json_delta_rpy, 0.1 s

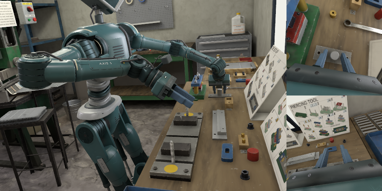R 469 -333 223, 81 1 -59, 1 -100 -1, 38. L 546 347 31, 0 54 -84, 100 0 0, 43. Base. Camera 579 -1086 502, -32 90 -31, 95 29 -12

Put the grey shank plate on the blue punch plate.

{"left": {"grip": 0.03}}
